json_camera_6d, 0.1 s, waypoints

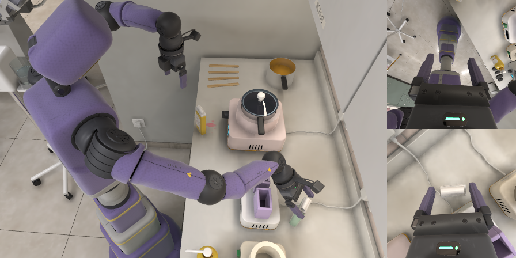R 331 223 845, 61 73 30, -57 67 -48, 68. L -56 -157 865, 4 60 80, 64 60 -48, 68. Camera 946, -4 -60 -80
{"right": {"position": [0.331, 0.223, 0.845], "rotation": [0.558, -0.121, -0.821, -0.565, 0.669, -0.483], "gripper": 0.068}, "left": {"position": [-0.056, -0.157, 0.865], "rotation": [0.764, -0.531, 0.365, 0.644, 0.596, -0.480], "gripper": 0.068}}

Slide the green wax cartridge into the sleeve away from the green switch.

{"right": {"position": [0.334, 0.232, 0.856], "rotation": [0.558, -0.117, -0.821, -0.566, 0.670, -0.480], "gripper": 0.068}, "left": {"position": [-0.056, -0.157, 0.865], "rotation": [0.764, -0.532, 0.365, 0.644, 0.595, -0.481], "gripper": 0.068}}
